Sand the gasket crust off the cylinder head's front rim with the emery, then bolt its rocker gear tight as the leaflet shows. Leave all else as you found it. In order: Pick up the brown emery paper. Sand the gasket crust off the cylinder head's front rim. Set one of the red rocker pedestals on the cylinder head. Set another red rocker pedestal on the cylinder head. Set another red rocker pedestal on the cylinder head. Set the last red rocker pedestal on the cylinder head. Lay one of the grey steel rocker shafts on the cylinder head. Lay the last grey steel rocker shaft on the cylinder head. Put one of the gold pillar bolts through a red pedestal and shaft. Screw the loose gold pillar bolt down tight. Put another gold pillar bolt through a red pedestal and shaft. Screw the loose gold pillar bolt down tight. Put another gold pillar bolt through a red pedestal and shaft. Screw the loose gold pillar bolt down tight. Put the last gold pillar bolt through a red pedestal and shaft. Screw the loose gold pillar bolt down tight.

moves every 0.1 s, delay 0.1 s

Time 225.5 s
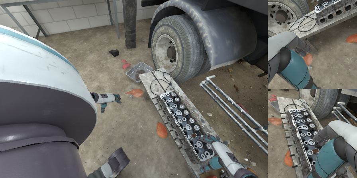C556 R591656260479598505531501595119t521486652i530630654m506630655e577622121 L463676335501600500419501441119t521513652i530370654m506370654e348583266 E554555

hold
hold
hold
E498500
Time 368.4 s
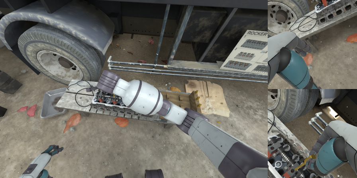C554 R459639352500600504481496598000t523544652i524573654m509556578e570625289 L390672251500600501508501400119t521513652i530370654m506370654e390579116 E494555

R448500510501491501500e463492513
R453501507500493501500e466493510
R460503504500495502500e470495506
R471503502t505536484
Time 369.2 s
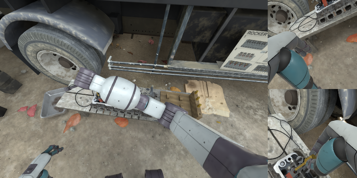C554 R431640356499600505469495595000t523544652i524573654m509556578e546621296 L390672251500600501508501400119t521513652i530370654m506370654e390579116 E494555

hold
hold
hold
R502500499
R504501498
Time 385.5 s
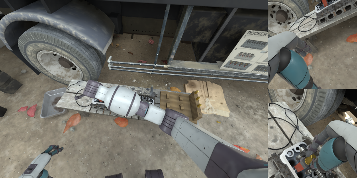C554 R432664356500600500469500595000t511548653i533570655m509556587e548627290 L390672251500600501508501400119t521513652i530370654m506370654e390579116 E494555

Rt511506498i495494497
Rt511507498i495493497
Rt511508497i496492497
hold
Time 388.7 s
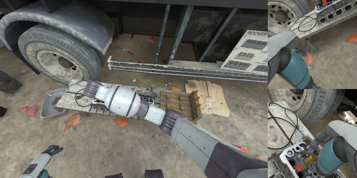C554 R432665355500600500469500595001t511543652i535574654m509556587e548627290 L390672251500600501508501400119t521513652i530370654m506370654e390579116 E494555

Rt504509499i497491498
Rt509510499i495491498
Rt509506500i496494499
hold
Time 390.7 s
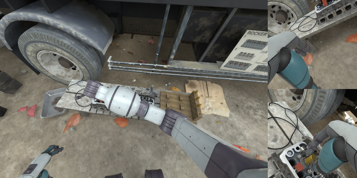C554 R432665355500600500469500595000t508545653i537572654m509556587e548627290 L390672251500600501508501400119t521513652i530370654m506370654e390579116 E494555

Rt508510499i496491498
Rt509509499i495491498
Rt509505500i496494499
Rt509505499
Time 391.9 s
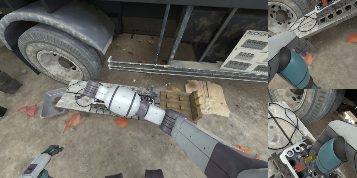C554 R432665356500600500469500595001t520544653i525575655m509556587e548627290 L390672251500600501508501400119t521513652i530370654m506370654e390579116 E494555

Rt502496499i499503499
Rt499496499i500503499
Rt493499499i505501499
R500500500t488503500i511497500
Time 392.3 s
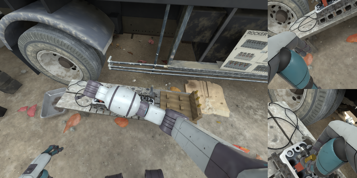C554 R432665355500600500469500595006t522540652i524578654m509556587e548627290 L390672251500600501508501400119t521513652i530370654m506370654e390579116 E494555

Rt487507500i513493500
Rt491508500i509492500
Rt498508500i502492499
Rt505509499i496491498
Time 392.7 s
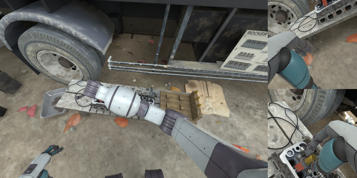C554 R432665355500600500469500595000t508547652i537571654m509556587e548627290 L390672251500600501508501400119t521513652i530370654m506370654e390579116 E494555

Rt509509499i495491497
Rt509506500i496494499
hold
Rt509505499i496494498
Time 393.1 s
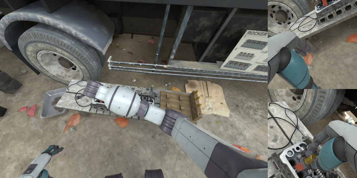C554 R432664355500600500469500595000t510549653i534569655m509556587e548627290 L390672251500600501508501400119t521513652i530370654m506370654e390579116 E494555

Rt510505498i496494497
Rt511506497i495494496
Rt511507497i495493496
Rt511508497i495492496
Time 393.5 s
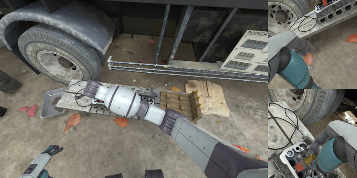C554 R432665356500600500469500595000t514546653i530572655m509556587e548627290 L390672251500600501508501400119t521513652i530370654m506370654e390579116 E494555

Rt511509497i496491497
hold
Rt504499500i498500500
Rt502497500i499503500
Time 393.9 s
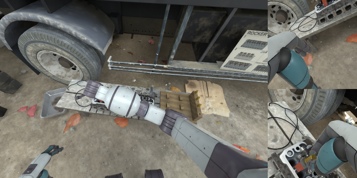C554 R432665356500600500469500595002t521544653i524575655m509556587e548627290 L390672251500600501508501400119t521513652i530370654m506370654e390579116 E494555

Rt501496499i500503499
Rt497498499i504501499
Rt491501500i509498500
Rt486505500i512495500
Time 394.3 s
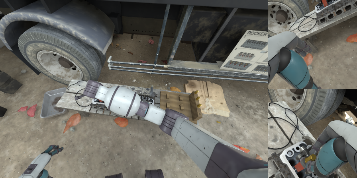C554 R432665356500600500469500595006t521540652i526577654m509556587e548627290 L390672251500600501508501400119t521513652i530370654m506370654e390579116 E494555

Rt488508500i511493500
Rt495508500i505492499
Rt503509500i499491499
Rt508510499i495490498
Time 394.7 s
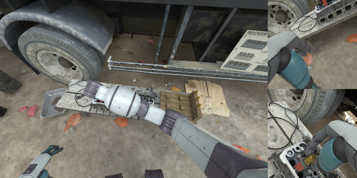C554 R432665355500600500469500595000t508548653i538570654m509556587e548627290 L390672251500600501508501400119t521513652i530370654m506370654e390579116 E494555

Rt509506499i495493498
Ri496495498
Rt509505499i496495498
Rt510505498i496495497
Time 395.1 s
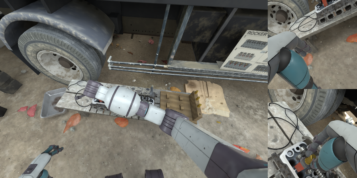C554 R432665356500600500469500595000t511548653i534569655m509556587e548627290 L390672251500600501508501400119t521513652i530370654m506370654e390579116 E494555

Rt510506498i495494497
Rt511507498i495493497
Rt511508498i495493497
Rt511509497i496492497
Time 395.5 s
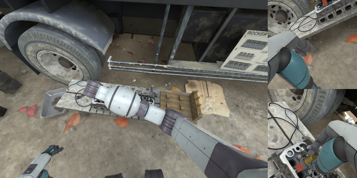C554 R432665356500600500469500595000t515545653i529573655m509556587e548627290 L390672251500600501508501400119t521513652i530370654m506370654e390579116 E494555

hold
Rt505500499i498499499
Rt503498499i499501499
Rt502496499i499503499
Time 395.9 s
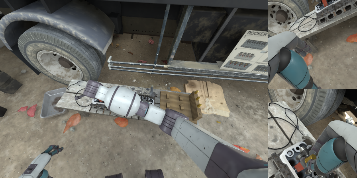C554 R432665356500600500469500595003t521543653i524575655m509556587e548627290 L390672251500600501508501400119t521513652i530370654m506370654e390579116 E494555

Rt498497500i501502500
Rt493499500i507500500
Rt487504500i511496500
Rt487508500i512493500
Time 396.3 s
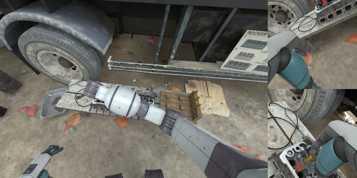C554 R432665355500600500469500595007t518540653i528577654m509556587e548627290 L390672251500600501508501400119t521513652i530370654m506370654e390579116 E494555

Rt492508500i507492499
Rt500509500i501492499
Rt506509499i496491498
Rt509509499i495491498
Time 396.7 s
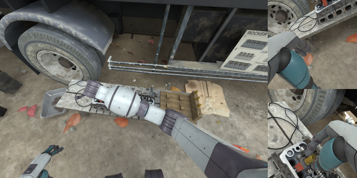C554 R432665355500600500469500595000t509549653i537569654m509556587e548627290 L390672251500600501508501400119t521513652i530370654m506370654e390579116 E494555

Rt509505499i496494498
Rt509505499
R500501500t509505498i496494497
Rt510506498i496494497
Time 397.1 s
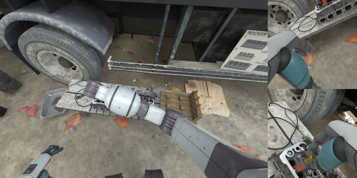C554 R432665356500600500469500595000t511548653i534570655m509556587e548627290 L390672251500600501508501400119t521513652i530370654m506370654e390579116 E494555

Rt511506498i495494497
Rt511507498i495493497
Rt511508497i495492497
Rt510509497
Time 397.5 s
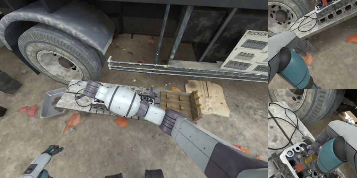C554 R432665356500600500469500595000t516545653i528573655m509556587e548627290 L390672251500600501508501400119t521513652i530370654m506370654e390579116 E494555

Rt509510497
Rt504499499i499501499
Rt503496499i499503499
Rt501496499i500503499
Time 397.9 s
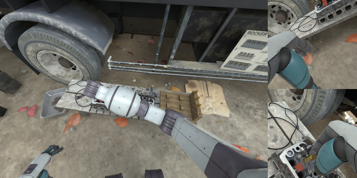C554 R432665356500600500469500595003t522543653i524576654m509556587e548627290 L390672251500600501508501400119t521513652i530370654m506370654e390579116 E494555

Rt495498500i504501500
Rt489502500i510498500
Rt486507500i512494500
Rt489508500i509492500
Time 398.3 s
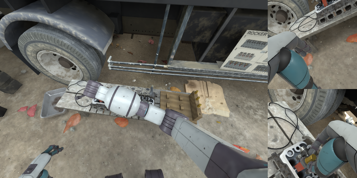C554 R432665355500600500469500595005t515541652i531577654m509556587e548627290 L390672251500600501508501400119t521513652i530370654m506370654e390579116 E494555

Rt496508500i503492499
Rt504509500i498491499
Rt508510499i495491498
Rt510506500i496494499
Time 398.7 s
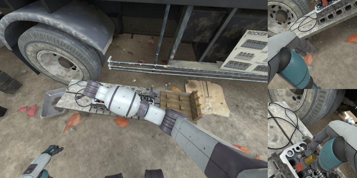C554 R432665355500600500469500595000t509549653i536568654m509556587e548627290 L390672251500600501508501400119t521513652i530370654m506370654e390579116 E494555

Rt509505499i496495498
Rt509505499
Rt509506498i496494497
Rt510506498i495494497
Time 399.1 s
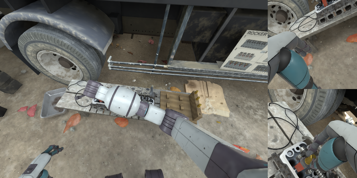C554 R432665356500600500469500595000t512547653i533570655m509556587e548627290 L390672251500600501508501400119t521513652i530370654m506370654e390579116 E494555

Rt511507497i495493496
Rt511507497i495492496
Rt511509497
Ri498491497
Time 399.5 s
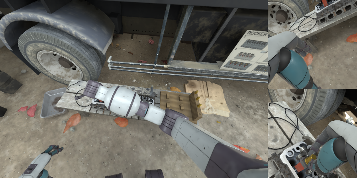C554 R432665356500600500469500595001t517544653i526574654m509556587e548627290 L390672251500600501508501400119t521513652i530370654m506370654e390579116 E494555

Rt504500500i498500500
Rt503497500i499502500
Rt502496499i499503499
Rt498497499i502502499
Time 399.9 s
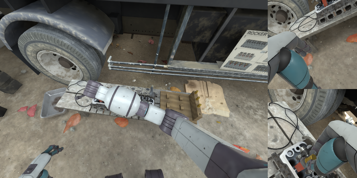C554 R432665356500600500469500595004t522542653i524576655m509556587e548627290 L390672251500600501508501400119t521513652i530370654m506370654e390579116 E494555

Rt492500500i508499500
Rt487505500i512495500
Rt487508500i512493500
Rt493508499i506492499
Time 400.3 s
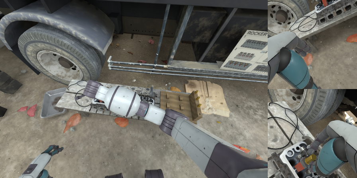C554 R432665355500600500469500595003t513542653i533575654m509556587e548627290 L390672251500600501508501400119t521513652i530370654m506370654e390579116 E494555

Rt501509500i499492499
Rt507509499i495491498
Rt509509499i495491498
Rt509505499i496494498
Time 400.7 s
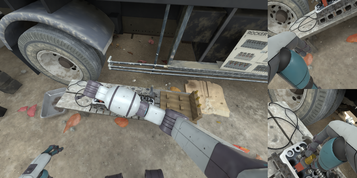C554 R432665355500600500469500595000t509549653i535568654m509556587e548627290 L390672251500600501508501400119t521513652i530370654m506370654e390579116 E494555

Rt509505499
Rt510505499i496495497
Rt510506498i496494497
Rt511506498i495494497
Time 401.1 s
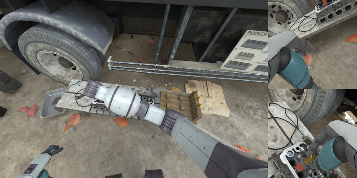C554 R432665356500600500469500595000t512547653i532571655m509556587e548627290 L390672251500600501508501400119t521513652i530370654m506370654e390579116 E494555

Rt511507497i495493497
Rt511508497i495492497
Rt510509497
hold
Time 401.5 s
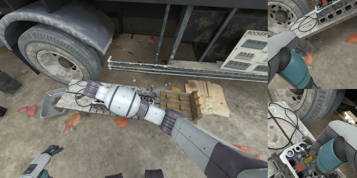C554 R432665356500600500469500595001t519544653i525574655m509556587e548627290 L390672251500600501508501400119t521513652i530370654m506370654e390579116 E494555

Rt503499499i499501499
Rt502496499i500503499
Rt500496499i501503499
Rt494498500i506501500
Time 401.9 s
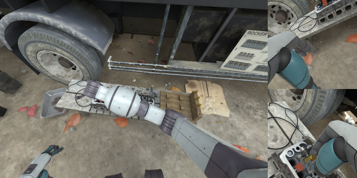C554 R432665355500600500469500595005t522541652i524577654m509556587e548627290 L390672251500600501508501400119t521513652i530370654m506370654e390579116 E494555

Rt488503500i510497500
Rt486507500i512493500
Rt490509500i508492500
Rt498509500i502492499
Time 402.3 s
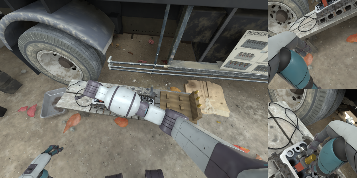C554 R432665355500600500469500595001t510544652i535573654m509556587e548627290 L390672251500600501508501400119t521513652i530370654m506370654e390579116 E494555

Rt506509499i497491498
Rt509509499i495491498
Rt509505500i496494499
Rt509505500
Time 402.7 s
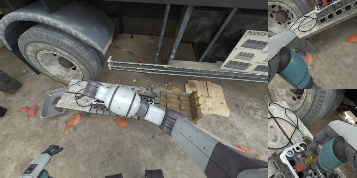C554 R432665355500600500469500595000t510549652i535568654m509556587e548627290 L390672251500600501508501400119t521513652i530370654m506370654e390579116 E494555

Rt509505499i496495497
Rt510506498i496494497
Rt511506498i495494497
Rt511507498i495493497
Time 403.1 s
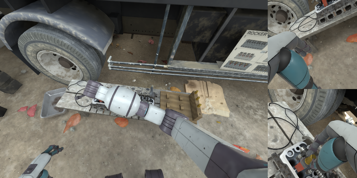C554 R432665356500600500469500595000t512547653i531571655m509556587e548627290 L390672251500600501508501400119t521513652i530370654m506370654e390579116 E494555

Rt511507497i495492496
Rt511509497i496491497
hold
Rt505500500i499500500
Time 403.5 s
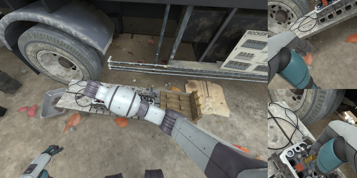C554 R432665356500600500469500595001t519544653i524574655m509556587e548627290 L390672251500600501508501400119t521513652i530370654m506370654e390579116 E494555

Rt503497499i500503499
Rt501496499i500503499
Rt496498499i503501499
R500500500t490501500i509498500
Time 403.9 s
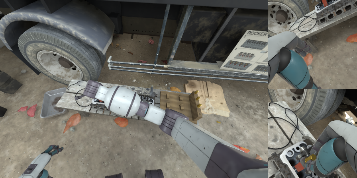C554 R432665355500600500469500595006t522541652i524577654m509556587e548627290 L390672251500600501508501400119t521513652i530370654m506370654e390579116 E494555

Rt486505500i512495500
Rt488508500i511493500
Rt495508500i505492499
Rt503509500i499491499
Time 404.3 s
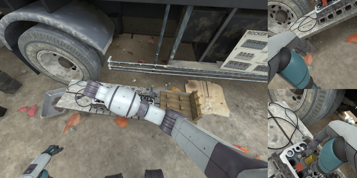C554 R432665355500600500469500595000t508545652i537572654m509556587e548627290 L390672251500600501508501400119t521513652i530370654m506370654e390579116 E494555

Rt508510499i495490498
Rt510506500i495493499
Rt509505499i496495498
Rt509505499i496495497
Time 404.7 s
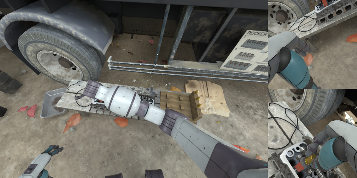C554 R432665355500600500469500595000t510549653i534569655m509556587e548627290 L390672251500600501508501400119t521513652i530370654m506370654e390579116 E494555

Rt509506498i496494497
Rt510506498i495494497
Rt511507498i495493497
Rt511507497i495493496
